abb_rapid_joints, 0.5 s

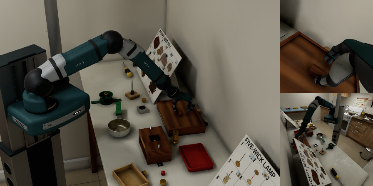R joints -72 64 77 0 19, 257 669 65, -17 11 -98, 55 83 0, 49, tips 15 15 125, 21 79 126, 4 79 126. Torso joints 781. Base. Camera 1418 -747 1245, -62 60 -51, 70 72 -1
MoveAbsJ [-71.6,64.1,77.3,0.1,18.9], vmax, fine, tool0;
g_MoveTo 48.8;
Set_thumb [15.1,15.0,124.8];
Set_index [21.0,79.0,126.1];
Set_middle [3.7,78.7,125.7];
Set_torso [781.4];
Set_base [0.0,0.0,0.0];

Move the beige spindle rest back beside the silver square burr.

MoveAbsJ [-71.9,59.8,80.9,0.6,18.8], vmax, fine, tool0;
g_MoveTo 70.6;
Set_thumb [15.0,4.1,124.3];
Set_index [21.0,90.1,124.8];
Set_middle [3.7,89.3,125.6];
